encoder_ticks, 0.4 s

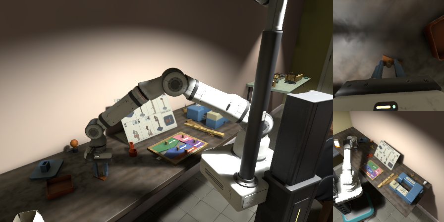R joints -72 58 69 0 53 -88, 272 644 25, 0 0 -100, 34 94 0, 30. Torso joints 549. Base. Camera -535 677 618, 86 -37 -36, -39 -92 1
1231,2710,2830,2046,2653,1044,30,549,0,0,2048

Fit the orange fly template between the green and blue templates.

1231,2712,2829,2046,2652,1044,23,549,0,0,2048
